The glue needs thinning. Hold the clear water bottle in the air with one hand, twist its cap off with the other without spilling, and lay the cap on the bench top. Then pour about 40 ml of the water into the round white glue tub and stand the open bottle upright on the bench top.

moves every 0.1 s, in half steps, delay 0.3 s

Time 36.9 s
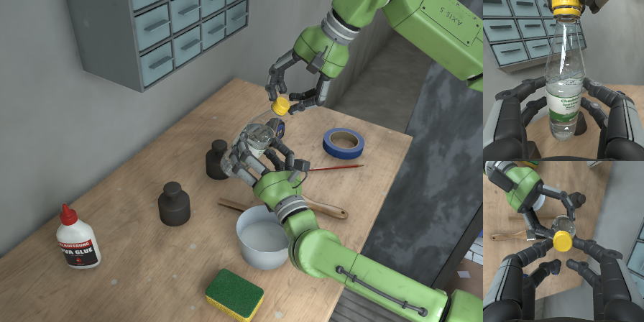C540 R525600416457589512416455530025t518479646i518520646m482506641r482494641e621571384 L511627413459478589582533546051t519534646i518467646m482468646r482534646e602632316

R504496499500498500500
R504496499502490498500
R502494498509482498500
R500494500515468495500
R498492500524450493500
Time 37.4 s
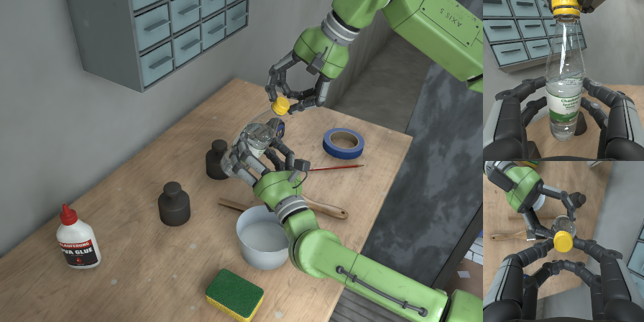C540 R525600416457590512416455530024t518480645i518520645m482505640r482495640e621571384 L511627413459478589582533546051t519534646i518467646m482468646r482534646e602632316

R495490497533430491500
R493490494541412489500
R492490492546404488500
R492490488546404486500 Li501517496
R493492484546404486500t500518490i500472482m500470481r500530481
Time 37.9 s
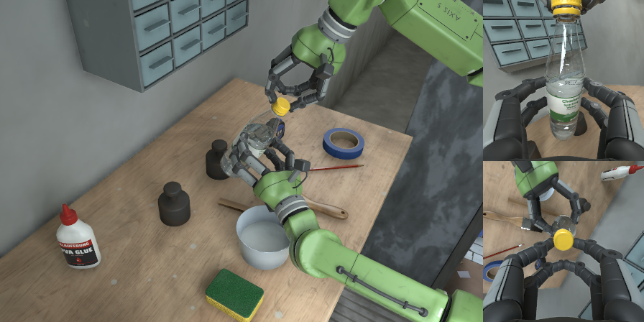C540 R524600416457590512410457499023t519481645i518520645m482505640r482495640e620568384 L511627413459478588582533546051t519534646i518468646m482468646r482535646e602632316

R496496483546404486500t500516492i500475485m500473484r500527484
R500498482546404488500t500490505i500509506m500508505r500492505
R504500484537422490500t500491505i500512506m500511505r500489505
R506502491520458494500m500510504r500490504
R507504495505488497500t500497502i500511504
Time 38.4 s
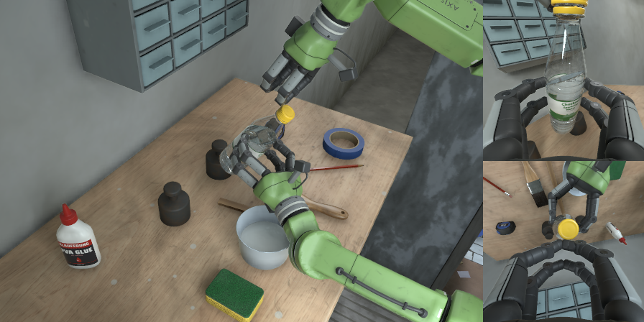C540 R520597414458590513450488414000t518494641i518503640m482505641r482495641e618561383 L511627413460478589582533546051t518535646i518468645m482468646r482535647e602632316

Ri500510504m500502501r500498501
Ri500510504
R505498497500500500500 L502496498500500500500
Ri500509503
R507498497
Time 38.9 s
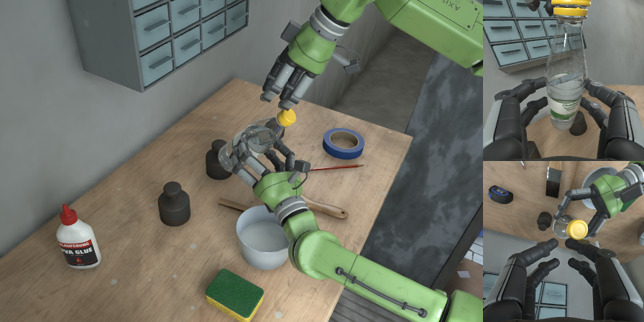C540 R519597412457590512484506402010t518485646i518511645m482515646r482485646e618561382 L511627413460478589582533546051t518535646i518468645m482469646r482534646e602632316

hold
L504496501
R507498497
R509492496i500505501
R513482495498506502500t500496500i500509501m500504500r500496500
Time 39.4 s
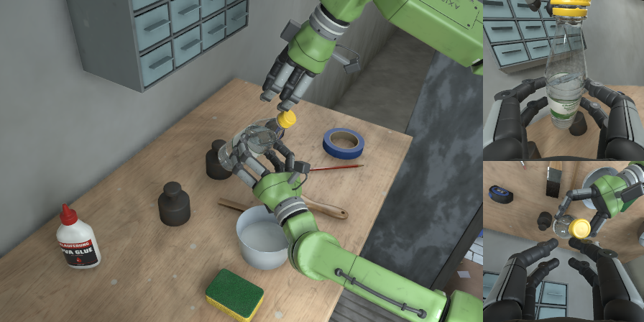C540 R519597413458590512484506402015t518485646i518516647m482515647r482485647e618561382 L511627413460477589582533546051t518535646i518468645m482469646r482534646e602632316

R517474496491520504500t500490500i500515500m500510500r500490500 Lt500485497i501516498r501481496
R521474499482538506500t500486500i500521499m500514500r500486500
R522474503472560508500i500517498 L504496499498498500500
R523480507465576511500i500504499m500507500r500493500 L504498499495498497500
R521486509462584512500i500496500 L504498499493496494500
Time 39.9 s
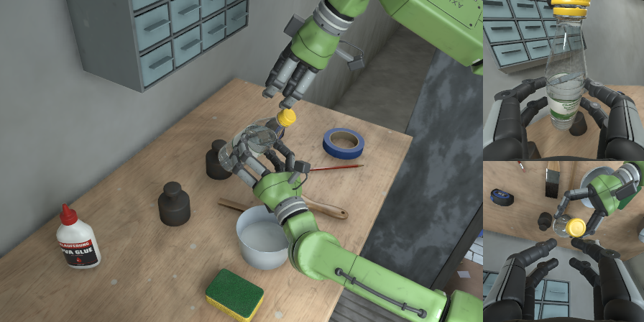C540 R521594412457590512478503403026t518481647i518522648m482518647r482482647e618562382 L511627413460477589582533546051t518535646i518468645m482468646r482534646e602632316

R519496506460584512500i500493500 L504496499491494494500
R518500504460584514500 L506496499488492491500
R518504504460584514500 L504496499488492491500
R518506502460584512500 L504494499490492492500
R516506500462582512500 L502494498491494494500
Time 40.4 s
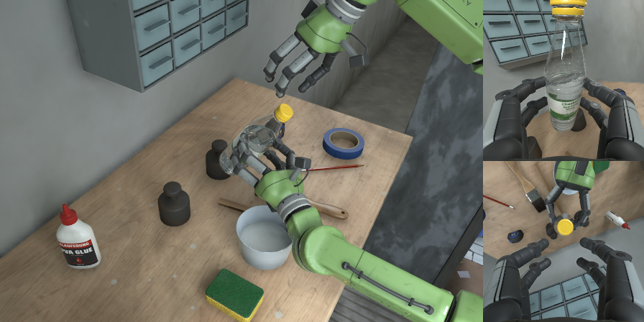C540 R525590414457589513429476433047t518470647i518533647m482530647r482470647e619565383 L511627413457482589582533546051t518535646i518468646m482468646r482534646e604631315

R517508496462582514500 L502494498493496496500
R516508493462578512500 L503496497497498497500
R514506493469564509500
R510502494478544507500 L504496499
R507500495489522504500
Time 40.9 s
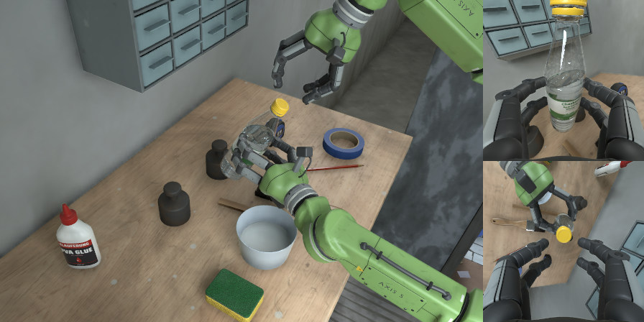C540 R528592415457589514411456510044t518470647i518530646m482530647r482470647e621571383 L511627413451495587582531548051t518535646i518468646m482468646r482534646e606630314

R504498499498508502500
R504498499
hold
R504500499
R500506500498498500500
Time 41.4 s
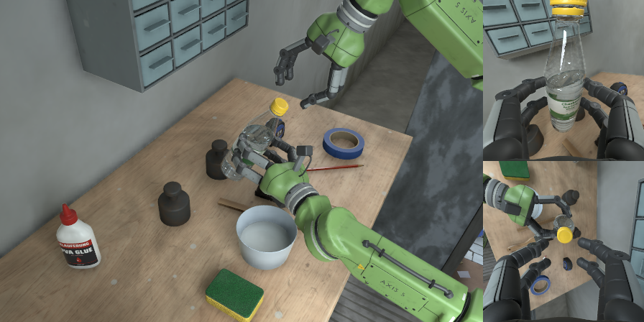C540 R530594414457589514428457554044t518470647i518530646m482530647r482470647e622573383 L511627413450496587582531548051t518535646i518468646m482468646r482534646e606630314

R495516503497498497500
R488528508
R484534507497500497500t500504500i500496500m500496500r500504500
R489528504t500509500i500491500m500490500r500510500
R496514501t500512500i500488500m500488500r500512500
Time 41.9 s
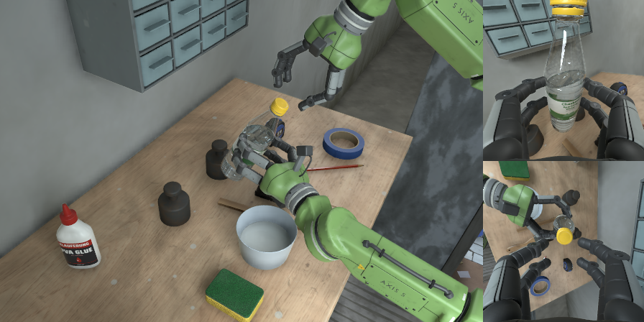C540 R529595414458590513427458554044t518470647i518530646m482530647r482470647e621572383 L511627413450496587582531548051t518535646i518468646m482468646r482534646e606630314

R502506500t500512500i500488500m500488500r500512500
Rt500501499i500497499m500497499r500503499
Rt500514493i500478490m500481491r500519491
Rt500526486i500461478m500467480r500533480
Rt500533482i500456472m500462474r500538474
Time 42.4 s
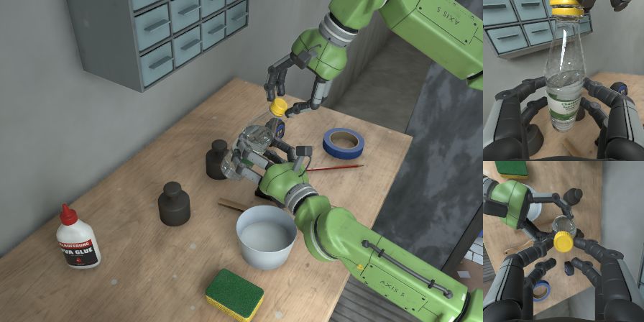C540 R525602415459591511426460555027t518479647i518523647m482519647r482481647e620570384 L511628413450496587582531548051t518535646i518468646m482468646r482534646e606630314

Rt500532483m500473482r500527482
Rt500533482i500455472m500472481r500528481
R505498497m500472482r500528482
hold
hold
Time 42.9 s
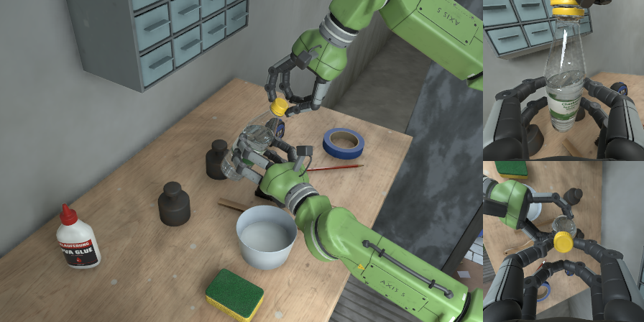C540 R525602416459591511426460555024t519481645i518521645m482505640r482495640e620570384 L511627413450496587582531549051t518535647i518468646m482468646r482534646e606630314

R504498499504492499500
R502496500507484497500
R502496500511476498500
R500496500515470497500 L504496499500500502500
R500496500515466495500 L504496499
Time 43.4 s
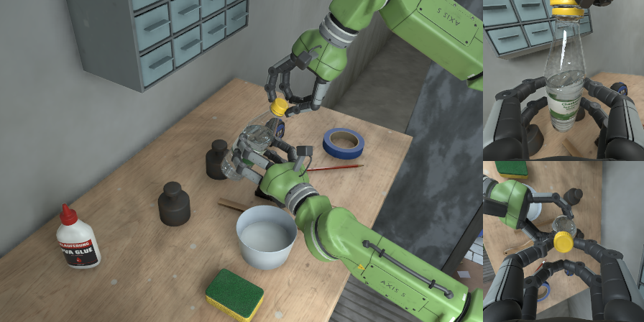C540 R525602415459591511425460553024t519481645i518521645m482505641r482495641e620570384 L511627413450496587582531549051t518535647i518468646m482468646r482534646e606630314

R500494498515464495500
R500496498515466497500
R500496498513472497500
R502496498509482498500
hold
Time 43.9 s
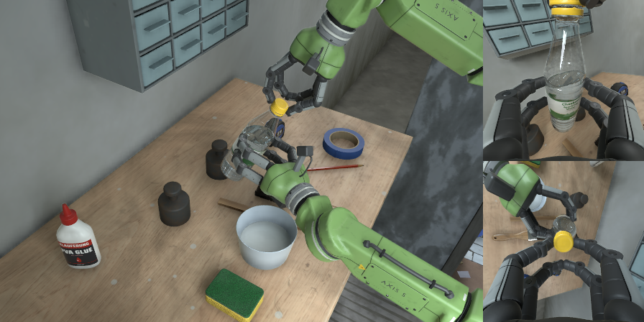C540 R524601416459591511414458527024t520481645i518521645m482505641r482495641e620567384 L511627413449496586581531549051t519534647i518468646m482468646r482534646e607630314

hold
R504496499504490499500t497533483i501455473m500472481r500528481
R502496498509480498500i501455473
R500496498513472497500i502454472
R500496498515468497500i502454472
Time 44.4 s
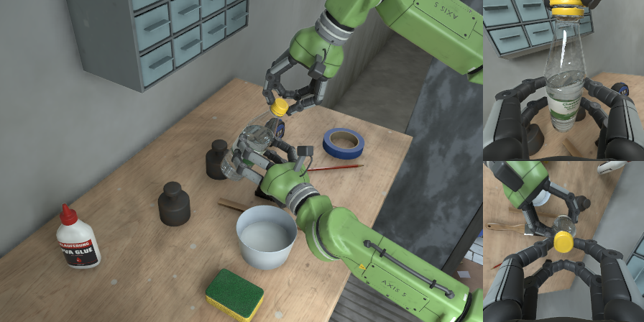C540 R523601416459591511410458514024t521481645i518521645m482505641r482495641e620566384 L511627413449496586581531550051t519535647i518468646m482469646r482534646e607630314

R500496498515470497500i502454472
R502496498511474496500i502454472
R503498497507484497500i502454472
Ri502454472
Ri502454472
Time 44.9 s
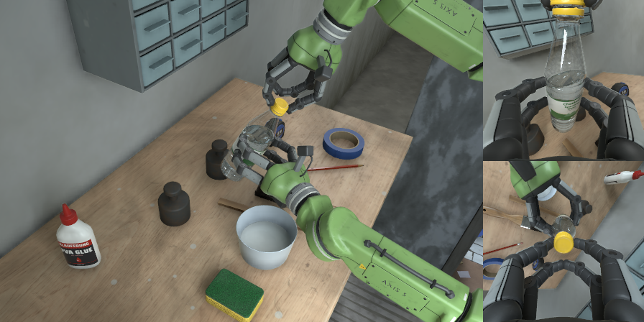C540 R523601416459590511409459494024t520481645i518521645m482505641r482495641e619564384 L511627413449496586581531550051t519535647i518468646m482469645r482534647e607630314

R506496499t501532483i502454472
Ri502454472
R504498499502498500500i502454472
R505498497506490499500i502454472
R503496497511478498500i502454472
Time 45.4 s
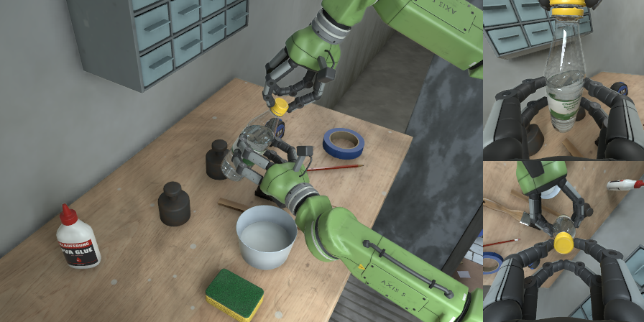C540 R522601416459591511409461484024t518481645i518521645m482505641r482495641e619563384 L511627413450496586582531549051t519535647i518468646m482469646r482534646e606630314

R499494496517462496500i502454472
R497494493524448495500i502454472
R498494489530430492500i502454472
R496494489537416490500i502454472
R497494487541408489500i502454472
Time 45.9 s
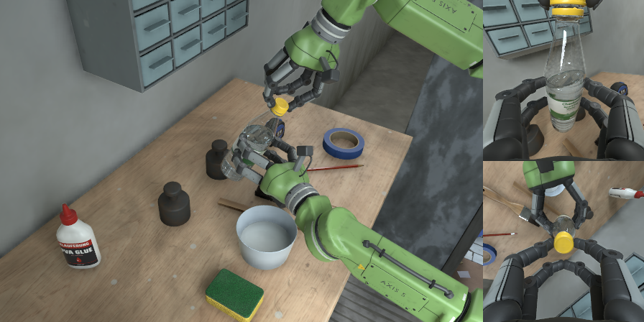C540 R522600416459590512412465467024t519481645i518521645m482505641r482495641e619562384 L511627413450496586582531549051t518535647i518468646m482469646r482534646e606630314

R500496484543406489500i502454472
R502498484543406489500t499532483i502454472
R504498484543406489500i502454472
R506498483543406489500i502454472
R508500483541406489500i502454472
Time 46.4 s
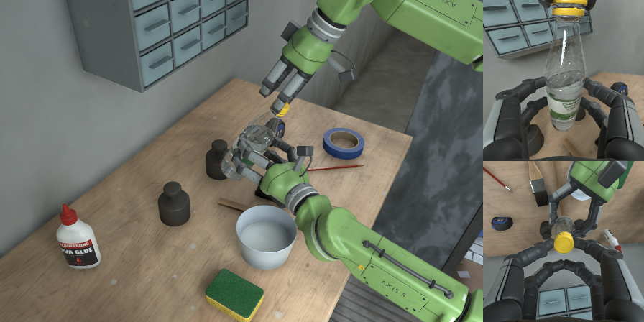C540 R519599413459590511459492409024t519481645i518521646m482505641r482495641e618559383 L511627413450496586582531549051t518535647i518468646m482469646r482534646e606630314

R510502484541406489500i502454472e503516497
R514502485541406489500i502454472e503522497
R515504487543406489500i502454472e505524497
R517502489543406489500i502454472e507518497
R518504492541406489500i502454472e506516499
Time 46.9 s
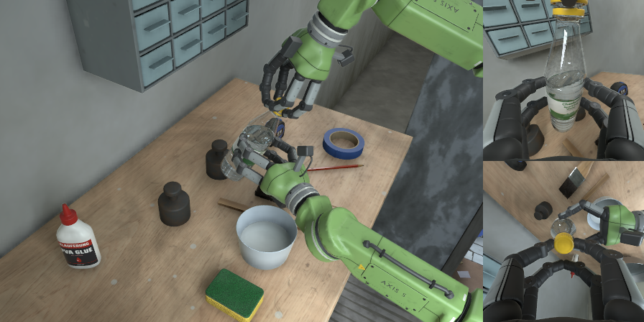C540 R519599410459590511541529413024t518481645i518521646m482505641r482495641e618561381 L511627413450496586581532549051t518535647i518468646m482468646r482534646e606631314

R519504496541406489500i502454472e504514501
R519506498544406487500i502454472e506516501
R518504500543406489500i502454472
R518504502541406489500i502454472
R519502506544406487500i502454472
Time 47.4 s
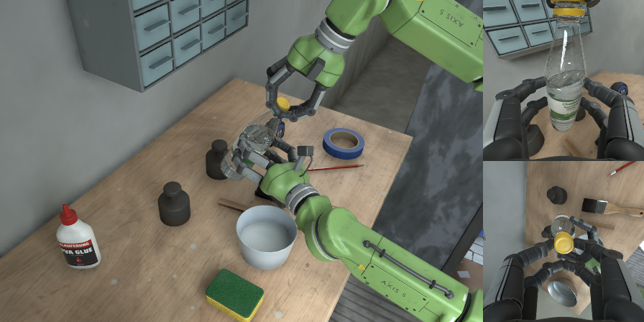C540 R522601407459590510590543488024t518481645i518521646m482505641r482495641e620567380 L511627413450496586581532549051t518535647i518468646m482469646r482534646e606630314

R517502508544406487500i502454472
R514500509543406489500i502454472
R511498513541406489500i502454472
R510498512541408489500i502454472
R508498510537422490500i502454472
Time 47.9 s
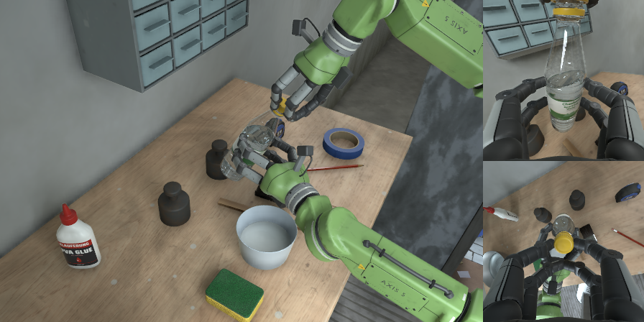C540 R525602408459591511572525565024t518481645i518521646m482505641r482495641e621571380 L511627413450496586581532549051t518535647i518468646m482469646r482534646e606631314

R506496508528440494500i502454472
R507492504515466495500i502454472
R508490500i501454472
R507490497502498500500i501454472
Ri501454472
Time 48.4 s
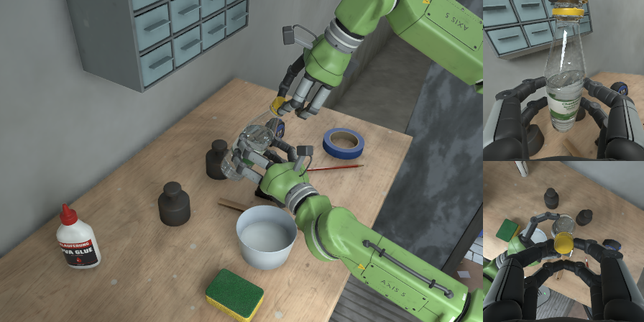C540 R527602412459591511505490599024t518481645i518521646m482505641r482495641e623570382 L511627413450496586581532549051t518535647i518468646m482468646r482534646e606630314

Ri501454472
Ri501454472
Rt500530485i501457475m500474483r500526483
R507494497t500526488i501462480m500480488r500520488
R509490498498502502500t500522490i501466484m500484491r500517491
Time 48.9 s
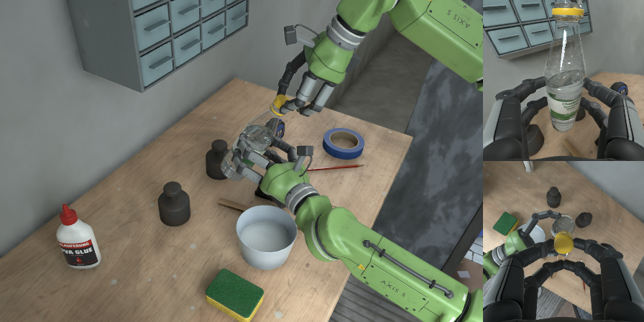C540 R527601412459591511494485599024t518481645i518521646m482505641r482495641e623570382 L511627413450496586582531549051t518535647i518468646m482468646r482534646e606630314

R515484499493516503500t500520492i501469486m500487493r500514493
R521480505485534505500t500519493i501471488m500489495r500512495
R530478513474558506500t501518494i501473489m500490496r500510495
R538482521467580509500t501517494i501474490m500491496
R546488531462592512500i501475491m500491496r500509496 L501496496500500502500
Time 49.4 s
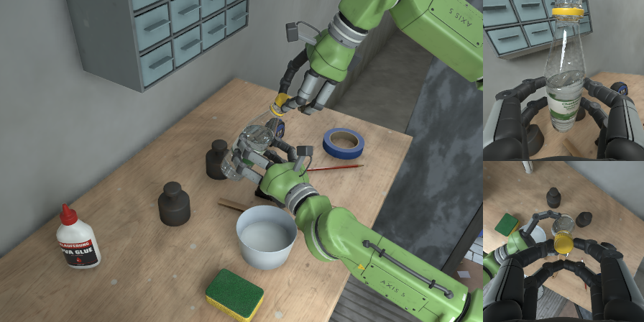C540 R528600412459591511498487599024t518481646i518521646m482505641r482495641e623570382 L511627413450496586582531549051t518535647i518468646m482468646r482534646e606630314

R553498539462594512500t500517494i501476491m500492496r500508496 L500494492497502503500
R552508542462592512500t499516494i501476491 L495492487492506506500
R547520537464588512500i501477491 L492490482488508510500
R538538531468582513500i501477491m500493497r500507497 L485488476485508513500
R530552523470578514500t500516494i501477491 L482488471482510514500
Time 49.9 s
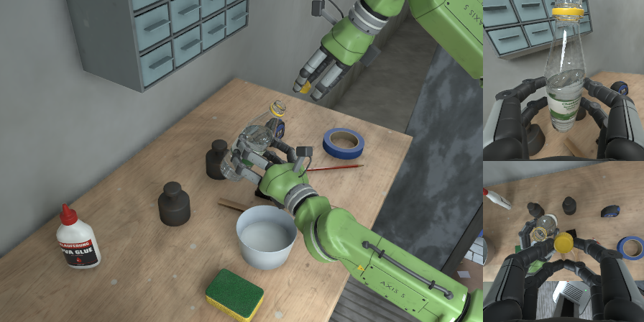C540 R538596419459590513562517577025t519480646i518521646m482506642r482494642e627576385 L511627412450496587582533548051t518535647i518468646m482468646r482534646e606630314

R523566515471574512500i501477491 L481490467480512516500
R520574513473572512500 L481492465478514516500
R518580510473570512500 L479494465478514518500
R518580510474568515500 L479498465478512518500
R518580512474568515500 L481502465478512518500
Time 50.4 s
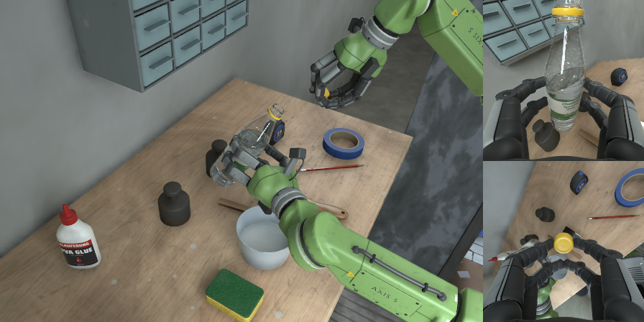C540 R546608427459590517591540508025t518480647i518521646m482506642r482494642e634588387 L507626406458505591581548535051t518535647i518468646m482469646r482534646e602630315

R518580512474568515500 L481504465478512518500
R516578510474568517500 L481508467480514518500
R517576508474568517500 L479510467480514518500
R515576507474568517500 L479512467478512518500
R513576507474566517500 L481512465478512518500
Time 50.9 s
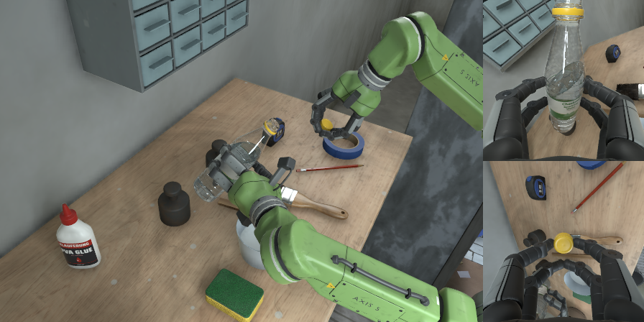C540 R550627430460589520575544451025t518480647i518521646m482506642r482494642e640600385 L502627398467517593576563516051t518535647i518468646m482469646r482534646e595628316

R513574507476566517500 L481514465478514516500
R513572505476566517500 L481518467478514516500
R511568505473566519500 L481522467478512518500
R509562504473566519500 L483528467478512518500
R507552504473568521500 L483530467478512518500
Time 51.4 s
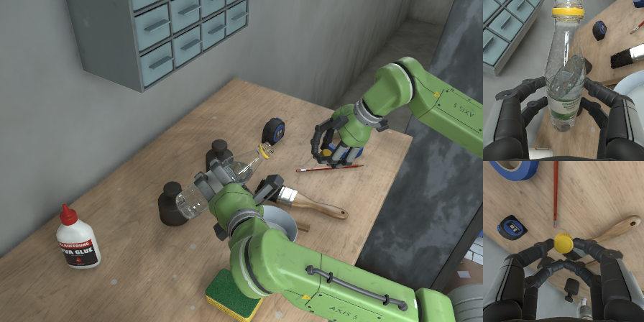C540 R552647432460589523525535410025t518480647i518521646m482506642r482494642e646608383 L496631389475530592566575494051t518535647i518468646m482469646r482534646e586626316

R506542501473566519500 L482532469480512516500
R506530499478552516500 L485530474483510513500
R504520499485534511500 L490524479487508511500
R504516499492518506500 L495518485490506508500
R504510499 L498508489492504506500
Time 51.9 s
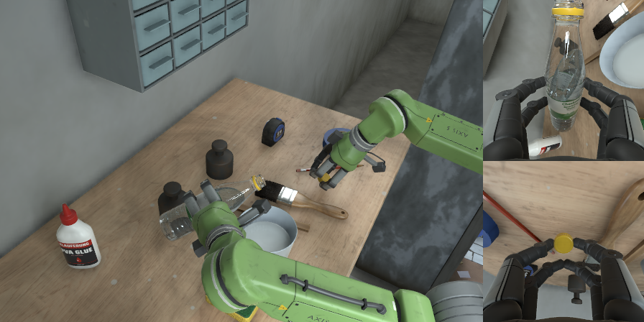C540 R554665434461588526459508409025t518480647i518521646m482506642r482494642e648612382 L490641380480546587551580469051t519535647i518468646m482469646r482534646e579623315

R504506499500498500500 L501502494
R505506497
hold
hold
hold
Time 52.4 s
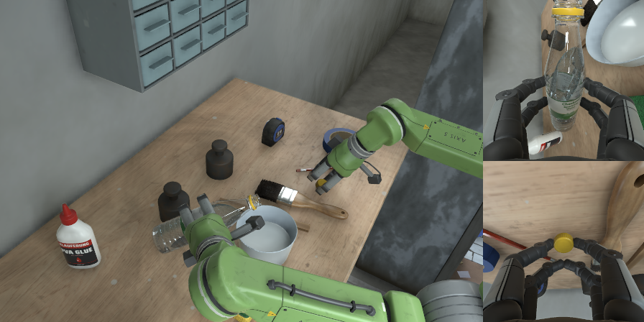C540 R554669434460588526445500417025t518480647i518521646m482506642r482494642e648612382 L488646376482552583544580460051t519535647i518468646m482469646r482534646e576623315

hold
L502496500
hold
hold
hold
